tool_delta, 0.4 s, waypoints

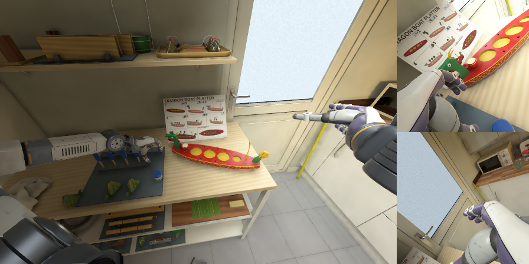R 299 184 316, -29 33 90, 95 -1 31, 96, tips 15 -12 123, 21 106 124, 4 106 125, -13 107 122, -28 104 102. L -223 538 502, 19 98 4, -53 14 -83, 64, tips 15 -7 124, 24 -86 126, 6 -87 125, -10 -40 66, -22 -39 60. Base. Head 24 38. Camera 673, 0 62 79, 100 0 0

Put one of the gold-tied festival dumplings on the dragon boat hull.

R500500499 L476550474503485520501t500500500i500500500m500501500r500500499l500500500 B500500500
